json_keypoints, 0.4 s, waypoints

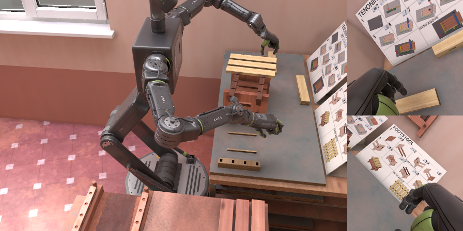R 519 -260 940, 33 10 -94, 90 27 34, 35, tips 15 22 124, 24 72 125, 7 72 125, -10 40 66, -22 39 59. L 543 417 917, -2 4 -100, -96 -28 1, 35, tips 12 -10 124, 14 -75 125, 6 -45 62, -10 -43 55, -22 -42 51. Base. Camera 344 -1376 1972, -15 74 -65, 99 16 -4
{"right": {"points": [479.0, -271.8, 1052.5, 493.9, -267.8, 930.3, 543.2, -252.8, 949.2], "thumb": [14.7, 22.2, 124.0], "index": [23.9, 72.2, 125.5], "middle": [6.6, 71.9, 124.8], "ring": [-9.8, 39.9, 65.8], "little": [-21.7, 39.1, 59.3]}, "left": {"points": [545.8, 411.9, 1037.3, 516.9, 409.2, 917.7, 569.9, 424.7, 917.3], "thumb": [12.4, -9.8, 124.0], "index": [14.3, -74.9, 125.5], "middle": [6.2, -45.0, 62.3], "ring": [-10.4, -43.3, 55.5], "little": [-21.7, -42.2, 50.6]}, "base": [0.0, 0.0, 0.000]}

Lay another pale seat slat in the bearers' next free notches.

{"right": {"points": [479.2, -271.7, 1052.6, 494.1, -267.6, 930.5, 543.4, -252.6, 949.4], "thumb": [14.8, 22.3, 124.1], "index": [23.8, 72.7, 125.5], "ring": [-9.8, 39.9, 65.4], "little": [-21.3, 39.1, 58.7]}, "left": {"points": [576.5, 500.5, 963.6, 548.7, 498.7, 843.6, 604.1, 498.0, 843.6], "thumb": [12.5, -9.5, 124.0], "index": [14.4, -74.3, 125.3], "middle": [6.3, -45.1, 62.3], "ring": [-10.6, -43.6, 55.2], "little": [-21.7, -42.0, 50.7]}, "base": [-0.1, 0.0, 0.000]}
